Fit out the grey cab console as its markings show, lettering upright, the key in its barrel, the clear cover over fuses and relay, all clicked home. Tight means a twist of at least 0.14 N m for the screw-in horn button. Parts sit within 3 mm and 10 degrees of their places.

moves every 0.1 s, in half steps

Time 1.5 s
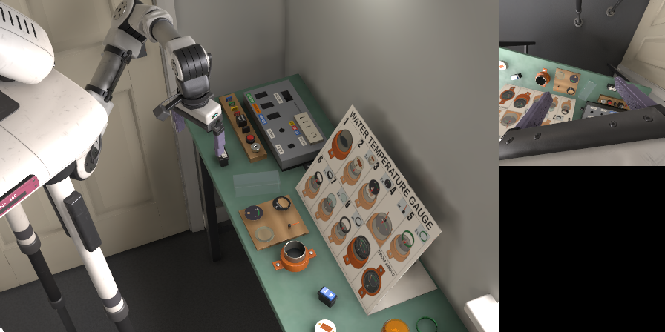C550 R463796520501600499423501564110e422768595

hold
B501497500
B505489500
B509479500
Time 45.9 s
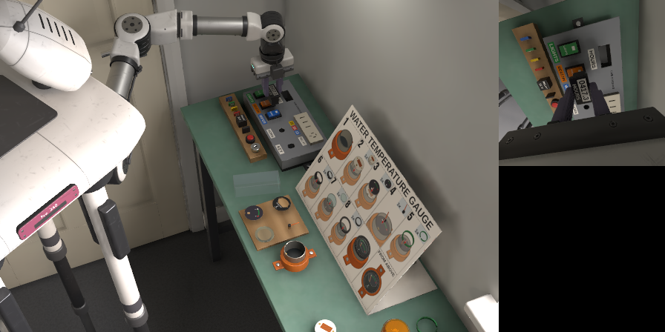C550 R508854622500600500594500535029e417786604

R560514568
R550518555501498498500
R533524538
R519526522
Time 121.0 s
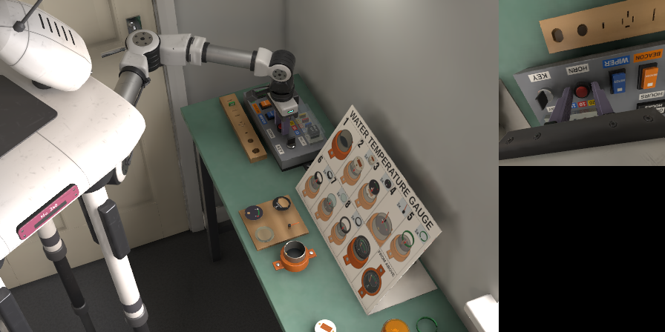C550 R512867597501600501457500590034e422800605

R499502497497430501500
R500500500498408499500
R499500502500396500500
R500500500500392500500
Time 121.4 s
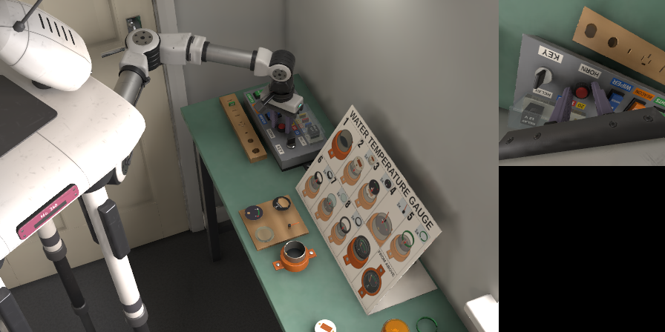C550 R512867597500600500411500545034e422799605

R500500500500392500500
R500500500500394500500
R500500500500394500500
R500500500500392500500
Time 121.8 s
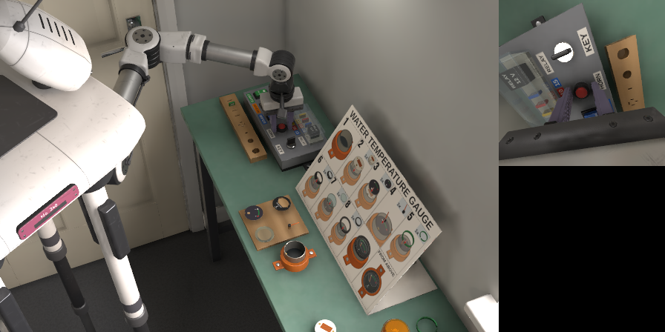C550 R512867597501600500405501470034e422797605

R500500500499392502500
R500500500499392502500e503496499
R500500500500394500500
R500500500500394500500
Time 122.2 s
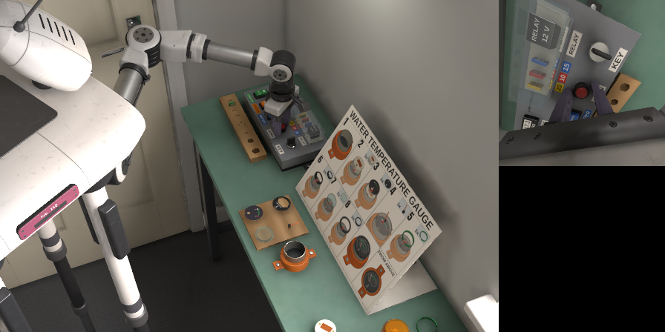C550 R512867597500600500453500412034e423796605

R500500500500392500500
R500500500500392500500
R500500500500394500500
R500500500500394500500
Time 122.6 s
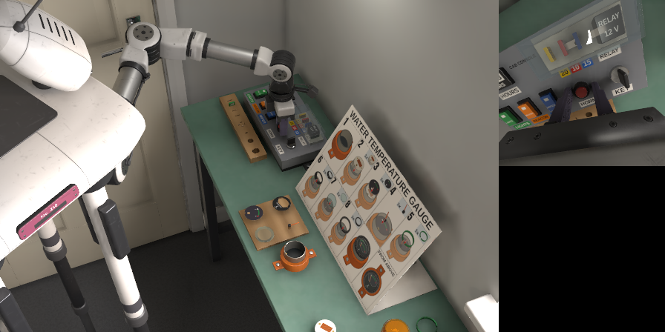C550 R512867597500600500528500404034e423794604

R500500500500392500500
R498500499500392500500
R500500500500392500500e498494499
R500500500500392500500
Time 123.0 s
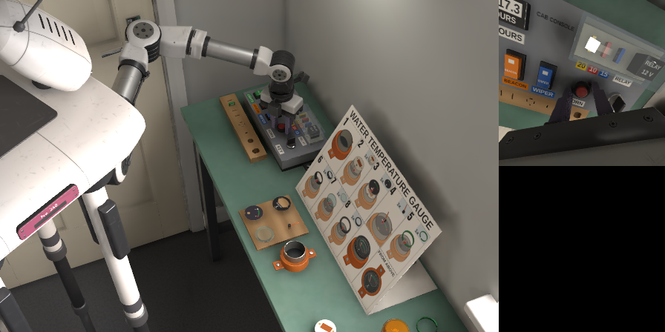C550 R512867597501600500587499451034e423791604

R500502500499394502500
R500500500499394502500
R500500500500392500500
R500500500500394500500
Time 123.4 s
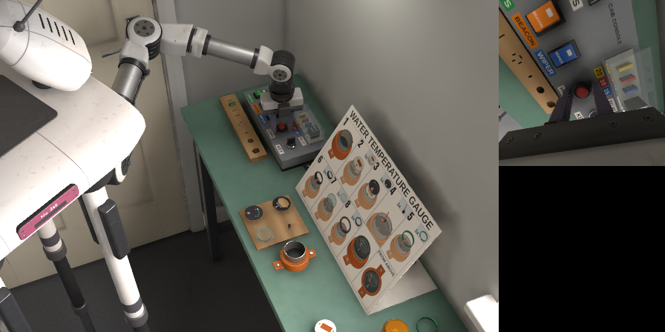C550 R512868597501600500597499526034e424788603

R500500500500408500500
R500500500500428500500
R500500500500458500500
R500500500
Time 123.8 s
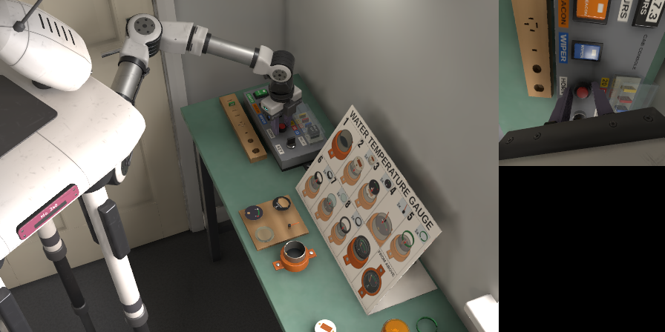C550 R512867597501600500576499564034e424786603

hold
R500500500500500500466
hold
hold
hold
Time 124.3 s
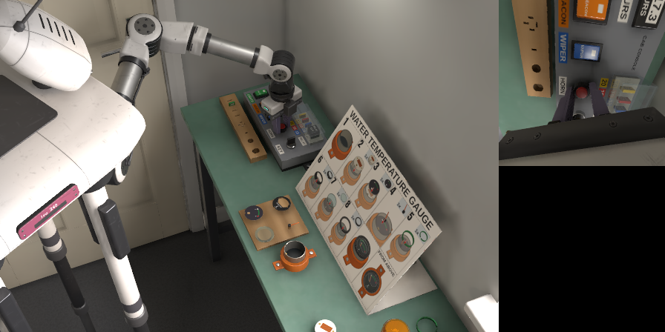C550 R512867597501600500576499565026e424786602

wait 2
R498500499499502502500
R498500499499520502500
R498500499500544500500
R498500499500570500500
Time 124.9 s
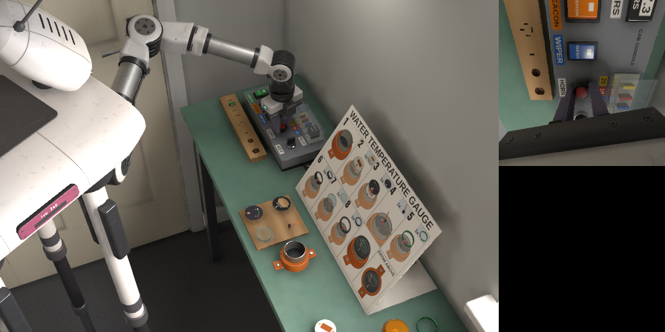C550 R512867597501600500585499553025e424786603

R498500499500592500500
R499500497500606500500
R498500499500610500500
R498500499500610500500
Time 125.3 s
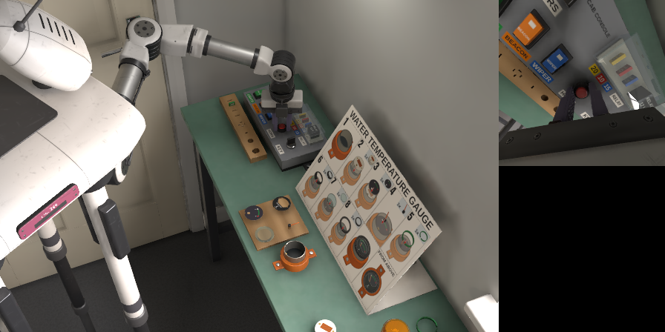C550 R512868597501600500599499485025e424789603

R498500499500608500500
R498500499500608500500
R498500499500610500500
R498500499500610500500
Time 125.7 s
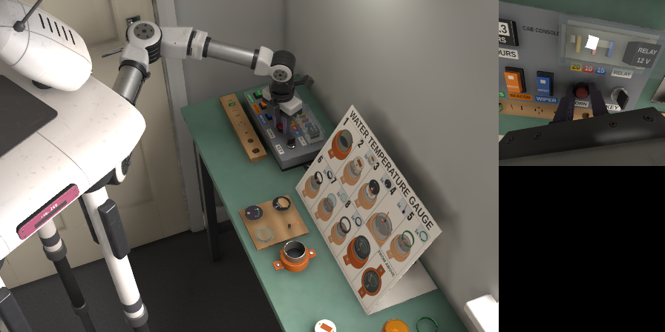C550 R512868597500600500560500420025e423792604

R498500499500608500500
R498500499500608500500
R498500499500608500500
R498500499498586499500
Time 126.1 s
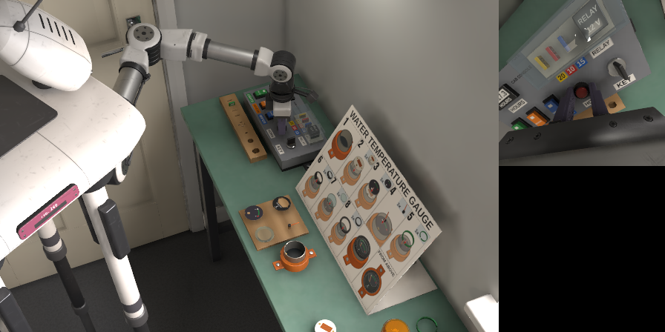C550 R512868597500600500487500401025e423795605

R500500500498558499500
R500500500500542500500
R500500500500536500500
R500500500500536500500
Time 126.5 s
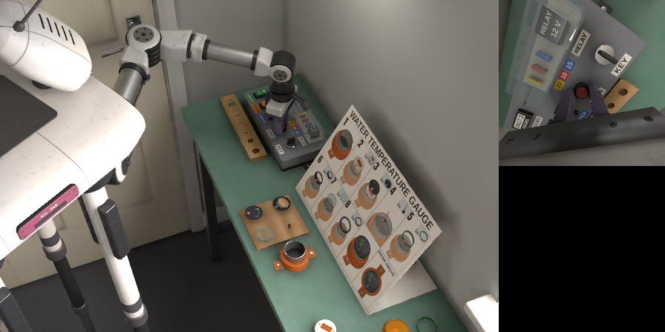C550 R512868597500600500453500412025e423796605

R500500500500538500500
R500500500500558500500
R500500500498586499500
R500500500498602499500
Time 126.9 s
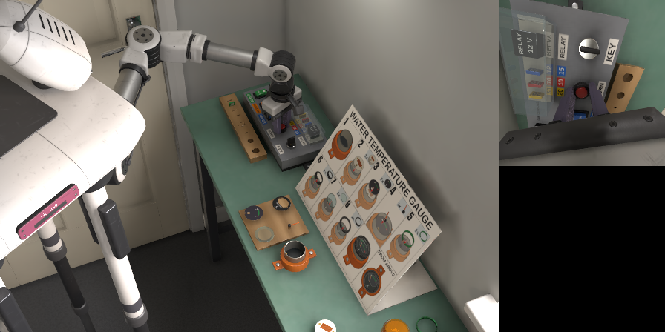C550 R512868597500600500421500439025e422797605

R500500500500606500500
R501500498500608500500
R501500498500606500500
R501500498500586500500
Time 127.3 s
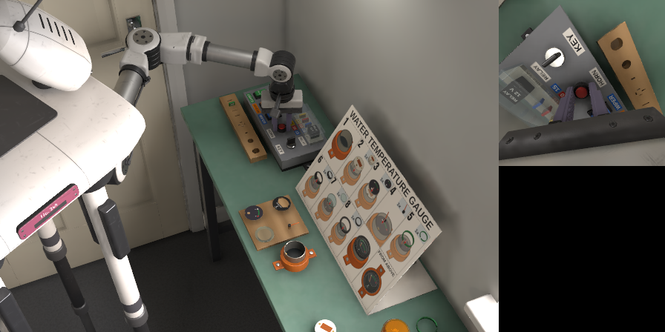C550 R512868597500600500401500511025e422799605

R501500498500558500500
R501500498500540500500
R501500498500536500500
R501500498498536499500
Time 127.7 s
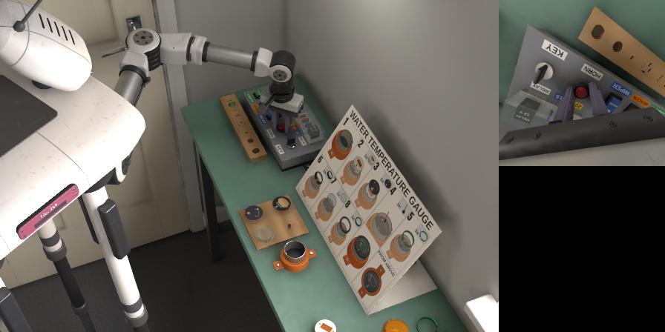C550 R512868597500600500411500545025e422799605

R501500498498538499500
R501500498500558500500
R499500497500584500500
R499500497500586500500
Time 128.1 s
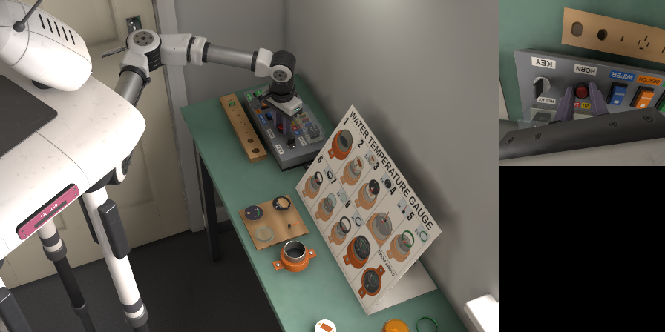C550 R512868597500600500437500578025e422800605

R499500497500572500500
R499500497500544500500
hold
hold
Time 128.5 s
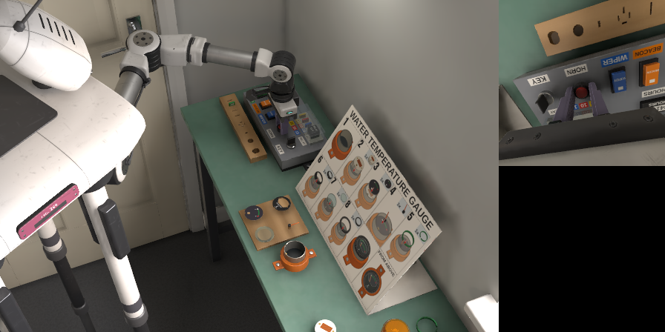C550 R512868597500600501468500595025e422801605

R500500500500500500500
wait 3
R500500500500500500510
R500500500500500500509
hold
hold
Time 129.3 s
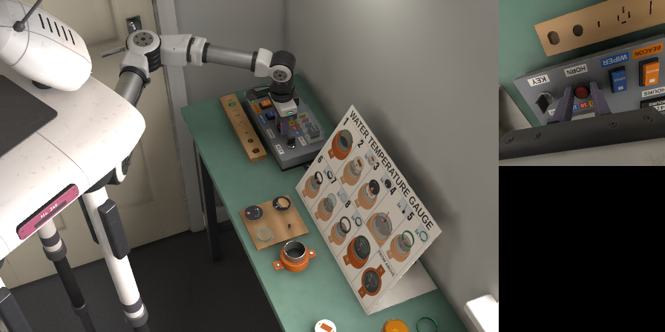C550 R512868597500600500468500595035e422801605

hold
hold
hold
R500500500500484500500
R499500497498462499500
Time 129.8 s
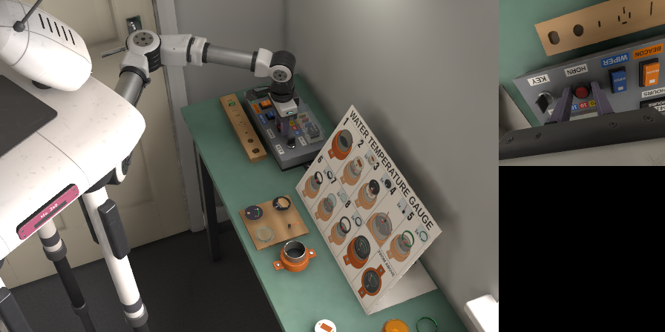C550 R512868597500600500464500593034e422801605

R499500497498434499500
R500500500500410500500
R500500500500398500500
R500500500500394500500
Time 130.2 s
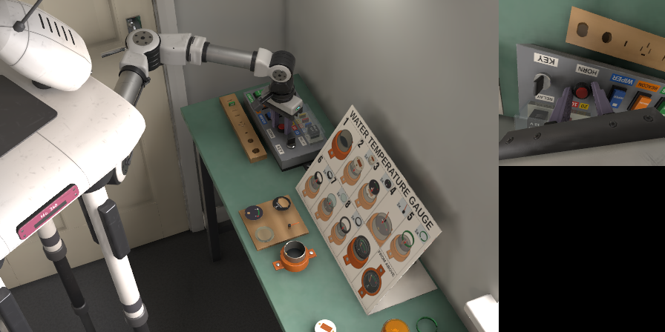C550 R512868597501600500419501558034e422799605

R500500500500392500500
R500500500499392502500
R500500500499392502500
R500500500500392500500
